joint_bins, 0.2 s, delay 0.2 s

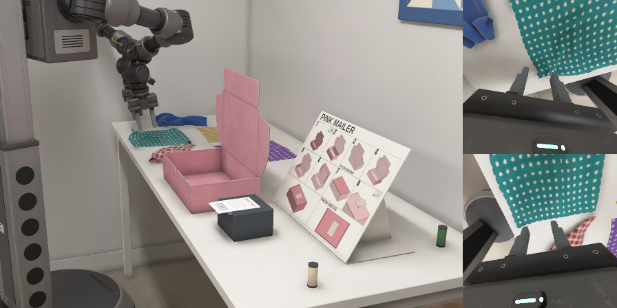R joints 78 -5 -118 96 -69 -22 124, 410 -16 861, 14 -5 -99, 92 -37 15, 44. L joints 76 26 -112 99 -58 -23 -74, 487 172 862, 14 -6 -99, -80 -59 -8, 44. Torso joints 857. Base. Camera -785 -1880 1412, 63 72 -29, 75 -66 1

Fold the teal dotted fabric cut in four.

128 130 129 125 130 131 123 101 126 126 134 122 123 131 152 102 128 128 128 128
